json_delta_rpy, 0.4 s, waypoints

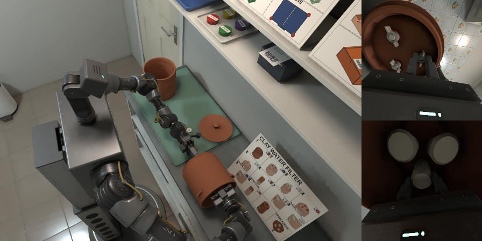R 478 -227 151, -13 99 -7, -95 -14 -27, 51. L 461 -102 143, 12 -99 7, -8 6 100, 21. Base. Camera 145 -629 1317, 22 54 -81, 93 -37 1

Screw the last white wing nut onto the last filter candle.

{"right": {"position": {"x": -1.5, "y": 0.1, "z": 0.7}, "rotation": {"roll": -10.7, "pitch": 51.8, "yaw": -8.2}, "grip": 0.37}, "left": {"position": {"x": -0.2, "y": -0.5, "z": 0.6}, "rotation": {"roll": 4.5, "pitch": -47.8, "yaw": 1.5}, "grip": 0.00}, "base": {"forward": -0.1, "left": 0.0, "turn_left": 0.0}}
